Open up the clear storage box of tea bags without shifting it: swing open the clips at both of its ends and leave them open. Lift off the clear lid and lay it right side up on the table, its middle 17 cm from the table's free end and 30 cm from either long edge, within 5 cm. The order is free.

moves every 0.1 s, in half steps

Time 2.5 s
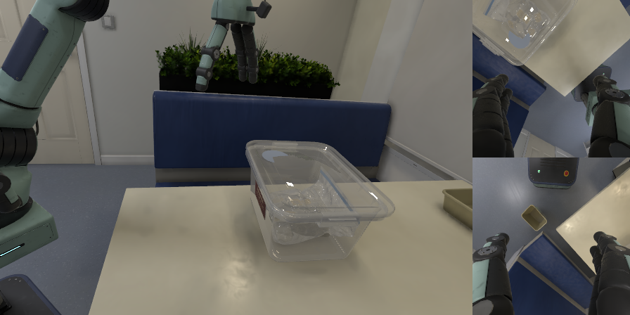C526 R433542289500600500555500583152t500408677i515590678m485590678e346489283 L499527410500600500445500416152t500592677i515409678m485409678e417492413

hold
L503504499501502498500t500496500i500504500m500504500
L506508497502506496500t500493500i500508500m500508500
L510514494503512495500t500490500i500510500m500510500
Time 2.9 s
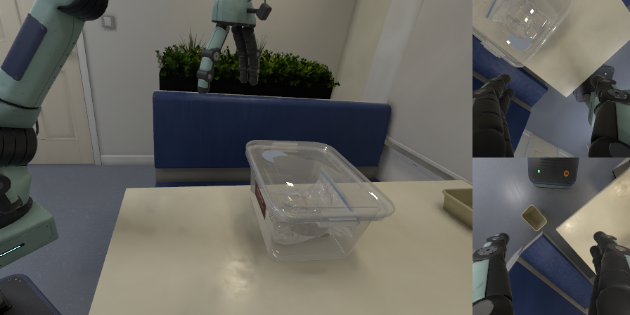C526 R434542289500600500555500583152t500408677i515590678m485590678e346489283 L500528409501600501443501418148t500586677i515416678m485416678e416491413

L514522490506516492500t500490500i500510500m500510500
L517526489507520490500t500491500i500510500m500510500
L520526488506522488500t500493500i500510500m500510500
L519528490506522488500t500494500i500510500m500510500
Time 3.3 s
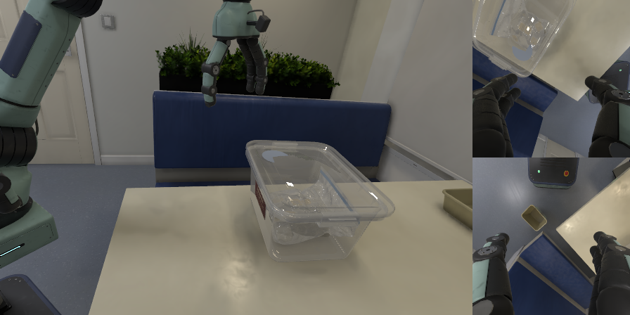C526 R434542289500600500555500583152t500408677i515590678m485590678e346489283 L504534407509599505431510428124t500575677i515429678m485429678e413490414

L520528488506522488500t500494500i500511500m500511500
L521528486506522488500t500493500i500511500m500511500
L520528488506522488500t500493500i500511500m500511500
L519528490506522488500t500492500i500511500m500511500
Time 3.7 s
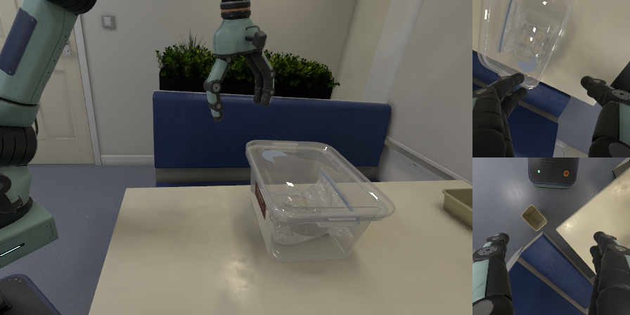C526 R434542289500600500555500583152t500408677i515590678m485590678e346489283 L509541404519598508421520441103t500567677i515442678m485442678e410488416

L519528490506520488500t500492500i500511500m500511500
L519528490506520488500t500491500i500511500m500511500
L519528490506522488500t500491500i500505500m500505500
L519530490506522488500t500491500i500504500m500504500
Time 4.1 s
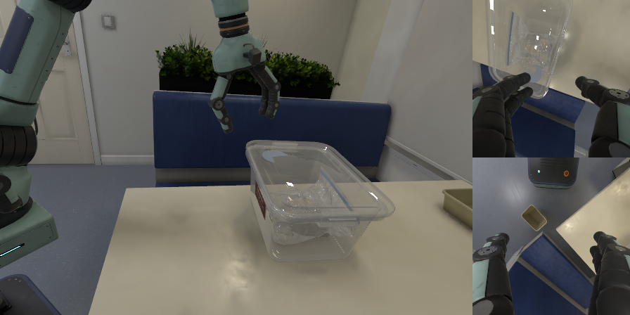C526 R434542289500600500555500583152t500408677i515590678m485590678e346489283 L513546402527596509416528454083t500558677i515452678m485452678e408487417

L520530488506522488500t500491500
L520528488506522488500t500502500
L519528490506522488500t500495499i500507499m500507499
L518528491506522488500t500498500i500501500m500501500
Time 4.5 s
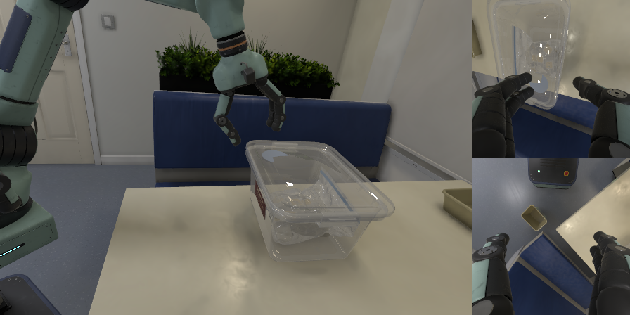C526 R434542289500600500555500583152t500408677i515590678m485590678e346489283 L518554400538592509412539472072t500551677i515456678m485456678e406487418

L518526491506520489500t500496500
L515522492505516491500t500497500
L513518493505514491500
L510514494504510493500
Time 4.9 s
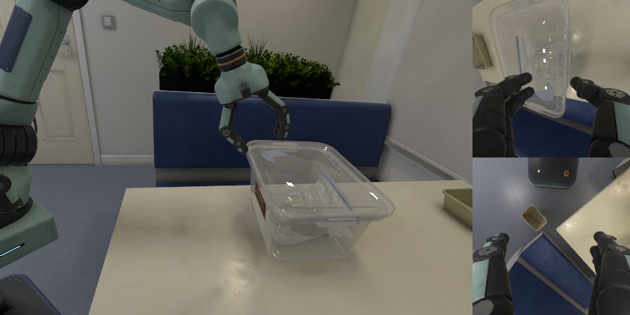C526 R434542289500600500555500583152t500408677i515590678m485590678e346489283 L521558398544589507412545483070t500548677i515455678m485455678e406487419

L506510497502508496500
hold
L500502500501502498500
hold
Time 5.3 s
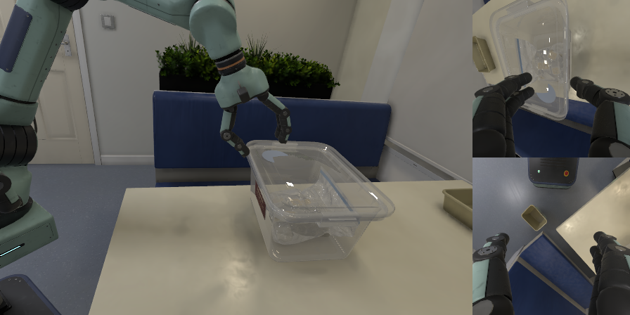C526 R433542289500600500555500583152t500408677i515590678m485590678e346489283 L522559398547588507413547487070t500547677i515455678m485455678e405487419

hold
L500500500i500501500m500501500
L500510500t500496500i500504500m500504500
L498522499t500493500i500507500m500507500
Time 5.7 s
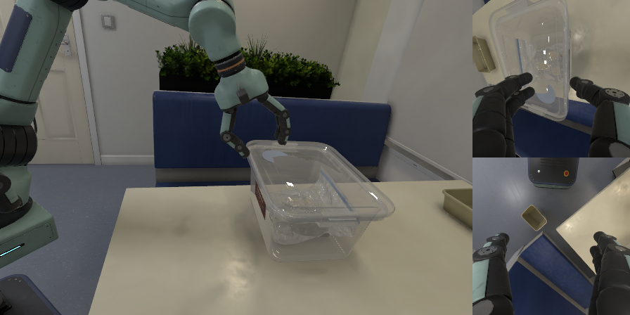C526 R433542289500600500555500583152t500408677i515590678m485590678e346489283 L522561397547588507413547487066t500545677i515457678m485457678e405487419

L498530499t500490500i500510500m500510500
L496534498t500489500i500511500m500511500
L496534500t500488500i500512500m500512500
L497534501t500492500i500507500m500507500
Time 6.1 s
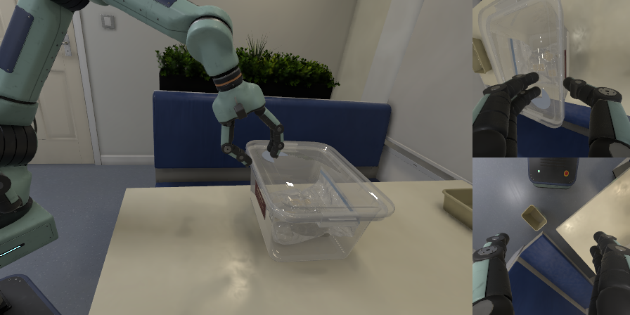C526 R434542289500600500555500583152t500408677i515590678m485590678e346489283 L521568397547588507413547487040t500532677i515470678m485470678e406487419

L498530499t500493498i500506498m500506498
L498528499t500499500i500502500m500502500
L497526501t500497500i500503500m500503500
L500524500t500492498i500506499m500506499
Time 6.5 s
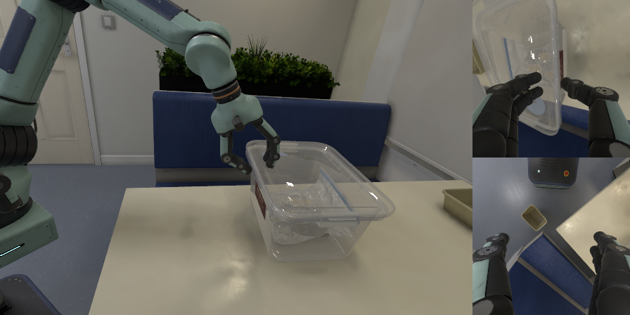C526 R434542289500600500555500583152t500408677i515590678m485590678e346489283 L521574397547588507413547487032t500528676i515473678m485474678e407488419

L500518500t500499500i500501500m500501500
L500514500t500498500i500502500m500502500
L500508500t500503502i500499501m500499501
Lt500501501
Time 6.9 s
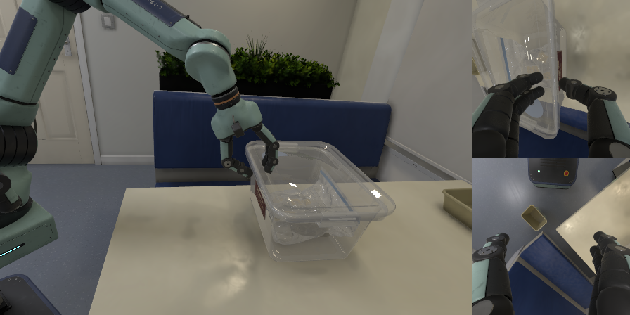C526 R433542289500600500555500583152t500408677i515590678m485590678e346489283 L521577397547588507413547487027t500525676i515476678m485476678e408488418

hold
hold
Lt500483497i500514496m500514496
Li500516495m500516495
Lt500483497i500515495m500517494
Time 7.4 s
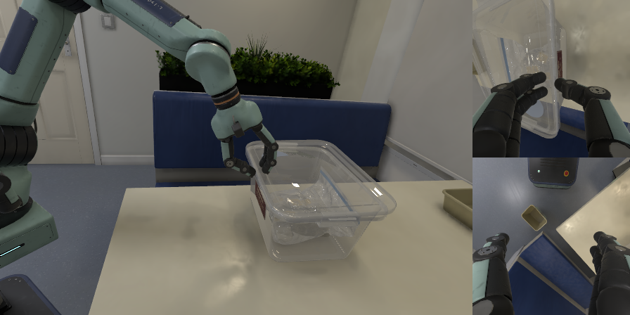C526 R434542289500600500555500583152t500408677i515590678m485590678e346489283 L521577397547588507413547487013t500517676i515482677m485482677e408488418

Lt500482495i500515494m500516493
Lt500481494i500516493
hold
L500500500i500517493m500517492
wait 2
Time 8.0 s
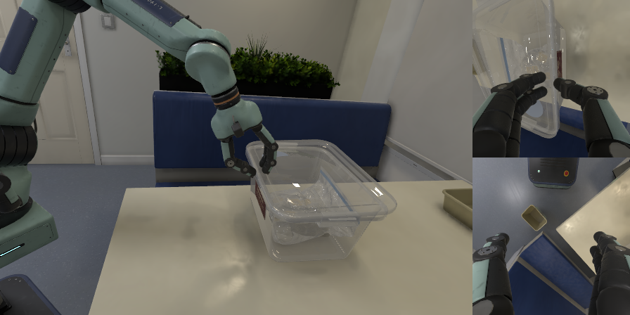C526 R433542289500600500555500583152t500408677i515590678m485590678e346489283 L521577397547588507413547487012t500516677i515481677m485481677e408488418

L497478501500498496500
L490454497502498492500
L472434488502500488500
L454428476502498488500
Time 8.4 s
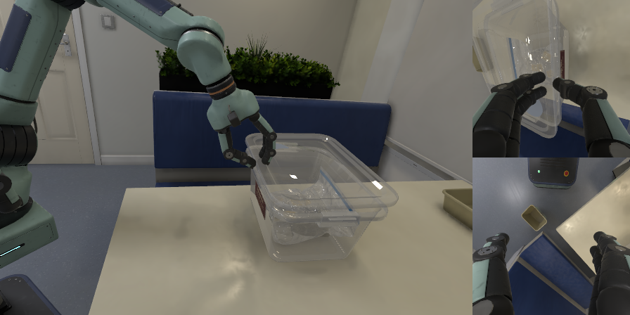C526 R434542289500600500555500583152t500408677i515590678m485590678e346489283 L519569396551586508415552487011t500514677i515480678m485480677e402486420

L432448462503498490500
L415476451502496496500
L409492446500496500500
L407498445500496500500
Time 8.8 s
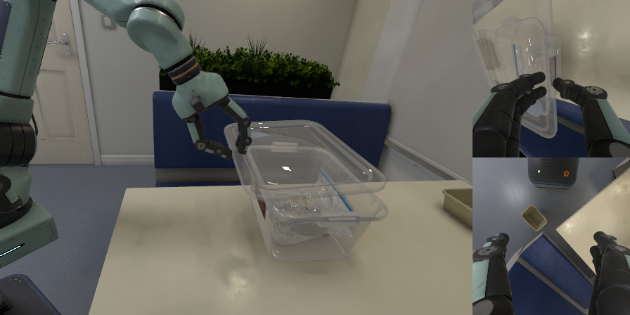C526 R434542289500600500555500583152t500408677i515590678m485590678e346489283 L502561387554583510418555485011t500514677i515480678m485480677e390483425

L405500444499496502500
L405500444499496502500
L407500445501496503500
L407500445501496503500
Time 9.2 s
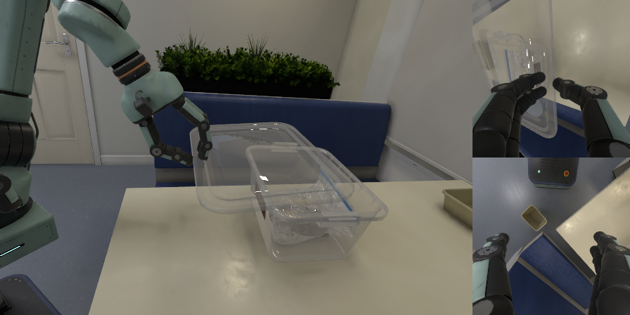C526 R434542289500600500555500583152t500408677i515590678m485590678e346489283 L481561375553584511418554483011t500514677i515480678m485480677e383482428

L406500442
L406502442499496502500
L407504445499496502500
L409512446501496503500
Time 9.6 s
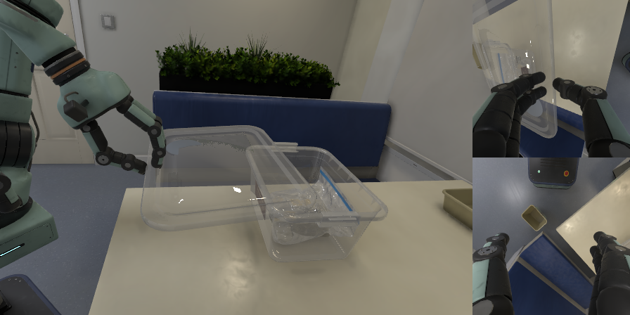C526 R434542289500600500555500583152t500408677i515590678m485590678e346489283 L461562363553584512418554480011t500514677i515480678m485480677e380482429

L418538450500496504500
L434564459499498506500
L457588475498498508500
L479602489498500508500
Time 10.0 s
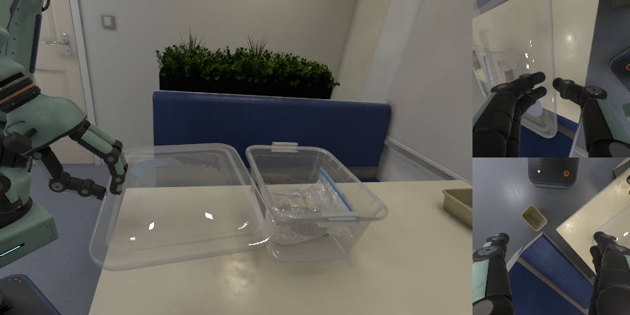C526 R433542289500600500555500583152t500408677i515590678m485590678e346489283 L447574355549586513417551478011t500514677i515480678m485480677e385481423

L493608496498500508500
L498608499499500506500
L500604500497500505500
L498600499497500505500
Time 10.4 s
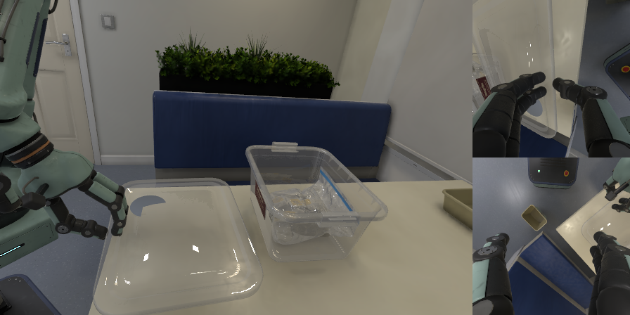C526 R434542289500600500555500583152t500408677i515590678m485590678e346489283 L446598354545588512414547478011t500514677i515480678m485480678e396482413

L499588502497500505500
L499572502498502504500
L500552500498502504500
L500538500
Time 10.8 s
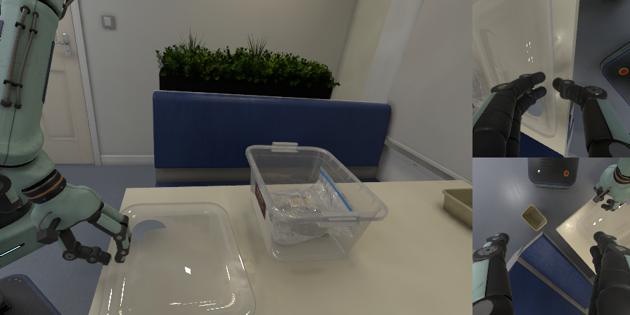C526 R434542289500600500555500583152t500408677i515590678m485590678e346489283 L446614354542590511412543478011t500514676i515480678m485480678e406485405

L500526500499500502500
L498518499
hold
hold
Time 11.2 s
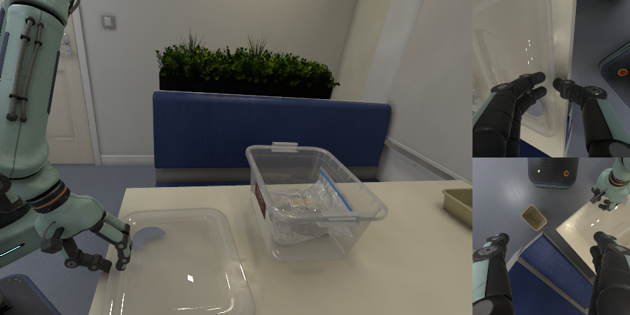C526 R434542289500600500555500583152t500408677i515590678m485590678e346489283 L446618354541591511412542477012t500514677i515480678m485480677e409486402

hold
L497498501t500492497i500509496m500510496
L496496500t500501500i500501500m500499500
L496494498i500499500
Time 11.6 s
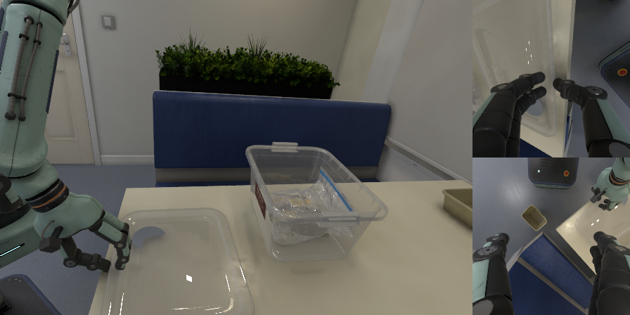C526 R434542289500600500555500583152t500408677i515590678m485590678e346489283 L445618354541591511412542477012t500515677i515480678m485480678e409486402

L498490499t500501500m500499500
L498478499t500501500i500499500m500499500
L501464503t500504500i500497500m500497500
L512444511499500497500t500510500i500493500m500493500
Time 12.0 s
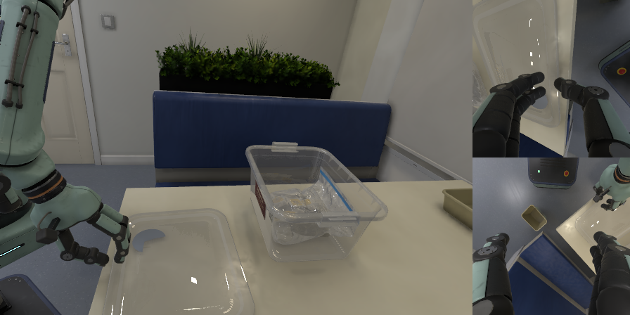C526 R434542289500600500555500583152t500408677i515590678m485590678e346489283 L445612354541591511412542478018t500518677i515478678m485477678e405485405

L526428523501500494500t500512500i500490500m500490501
L540424539503502490500t500513500i500489500m500488501
L553426550504502488500t500512499i500488500m500488500
L558426553504502488500t500512500i500488500m500488500
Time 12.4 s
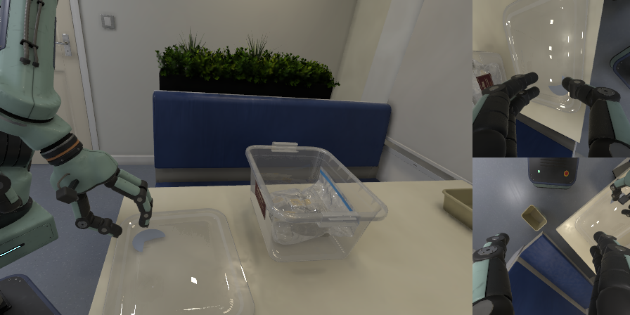C526 R433542289500600500555500583152t500408677i515590678m485590678e346489283 L454597362547588511415548479043t500532677i515466678m485466678e393482418

L557428555502502488500t500511500i500488500m500488500
L558428553503502486500t500511500i500489500m500488500
L557428555505500487500t500511500i500489500m500488500
L558428553505502487500t500512500i500488500m500488500
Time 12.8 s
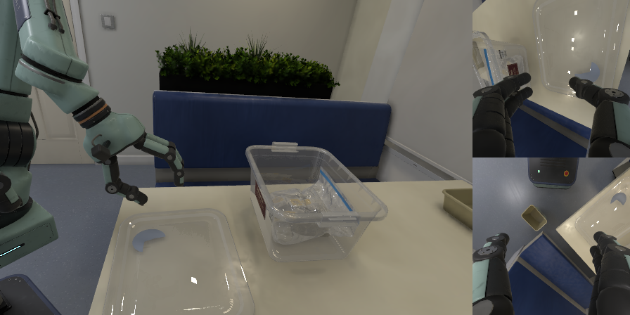C526 R434542289500600500555500583152t500408677i515590678m485590678e346489283 L466581373554583512419556481071t500545677i515453678m485451678e382482428

L557428555503502486500t500512500i500488500m500488500
L559430556504502484500t500512500i500488500m500488500
L562434557504502484500t500511500i500488500m500488500
L566442559503502486500t500511500i500488500m500489500
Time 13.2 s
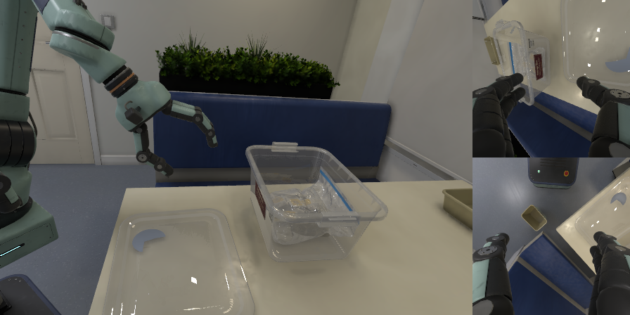C526 R434542289500600500555500583152t500408677i515590678m485590678e346489283 L482565387564576512426565485103t500562677i515436678m485435679e374483433

L569448563502502488500t500508500i500492500
L571456567502500488500i500497500m500497500
L572464569502500488500i500501500m500500499
L574474570504502488500i500502500m500502500
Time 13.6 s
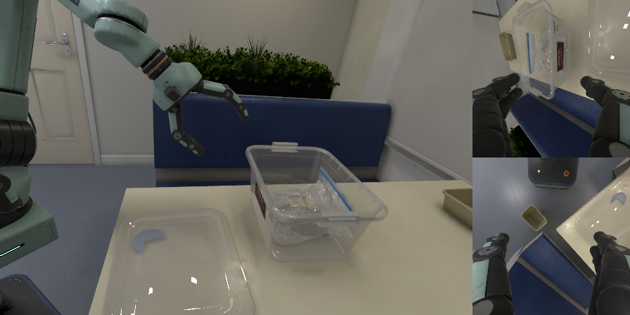C526 R433542289500600500555500583152t500408677i515590678m485590678e346489283 L498555402570570512431571486114t500567677i515432678m485431678e373483434

L576482571504502488500i500502500m500502500
L579490573502502488500m500502500
L579498573501502489500
L577502574503500490500
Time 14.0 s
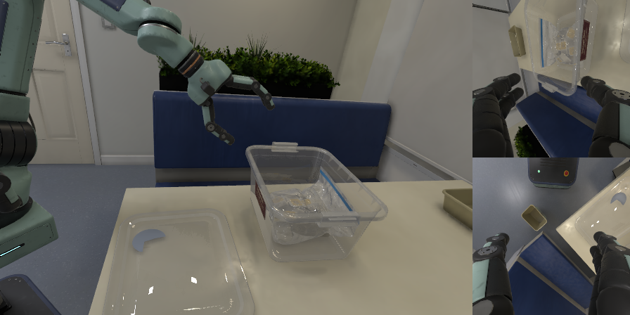C526 R434542289500600500555500583152t500408677i515590678m485590678e346489283 L515553418575565513436576489112t500568677i515433678m485433678e380483432

L577504572503500490500
L579506573500502491500
L578504570500502491500
L569504563502502492500
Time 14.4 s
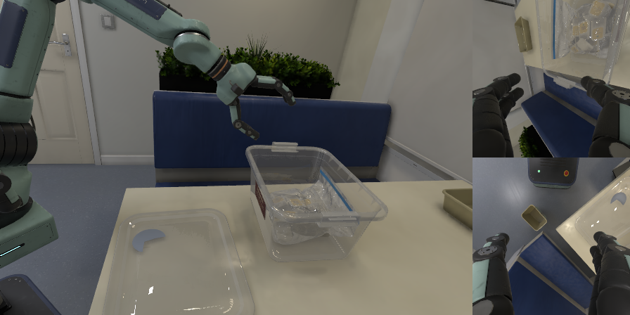C526 R434542289500600500555500583152t500408677i515590678m485590678e346489283 L532554433578561513440579490112t500568677i515433678m485433678e391484428

L556502552502502492500
L552502547501500494500
L552504547499500493500
L552504547501502494500
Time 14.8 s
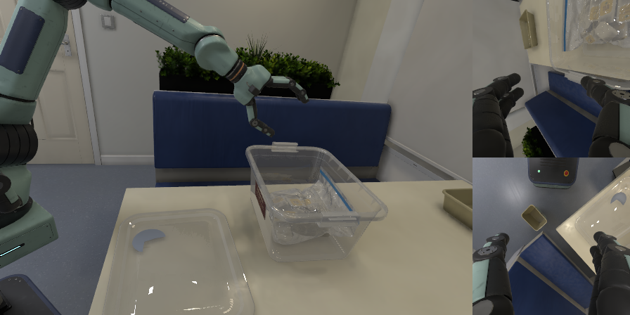C526 R434542289500600500555500583152t500408677i515590678m485590678e346489283 L543555444581557512444582491112t500568677i515433678m485433678e402487426

L551504549501502494500
L550502547501500494500
L544504541501500494500
L533502531
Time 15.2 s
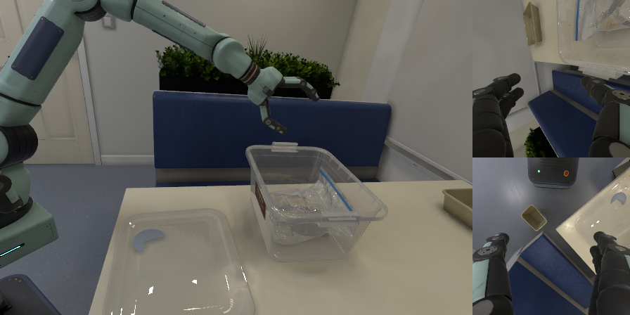C526 R434542289500600500555500583152t500408677i515590678m485590678e346489283 L554555453583554512446584492112t500568677i515433678m485433678e411492429

L522500523500500496500
L511500508
hold
hold
hold
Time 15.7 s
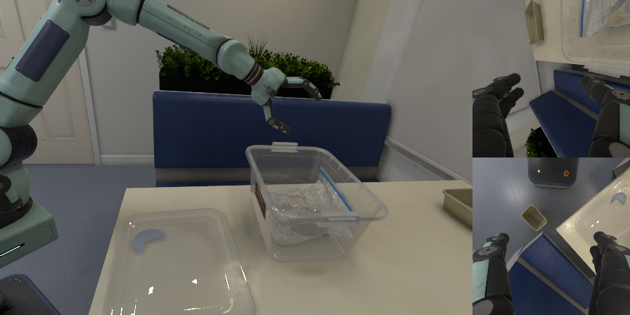C526 R434542289500600500555500583152t500408677i515590678m485590678e346489283 L556555455584553512448585492112t500568677i515433678m485433678e414495431

hold
L499516493
L498532486
L500534487
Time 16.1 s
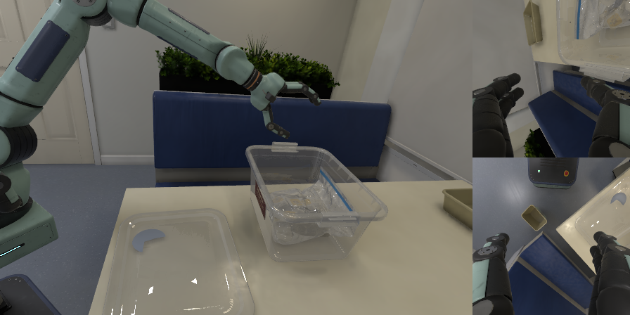C526 R434542289500600500555500583152t500408677i515590678m485590678e346489283 L556560453584553512448585492112t500568677i515433678m485433678e414495430

L499524497
L498516504
L498512508
L500514509
